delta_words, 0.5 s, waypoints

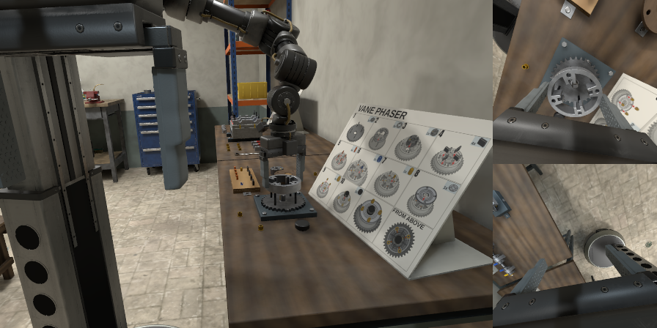R -108 56 200, 0 100 0, -99 0 10, 110. L 89 271 784, 0 100 0, 92 0 40, 93. Base. Camera 352, -1 27 96, 100 3 0

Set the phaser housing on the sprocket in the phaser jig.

R right 0 L down 12 close 10 B500500500
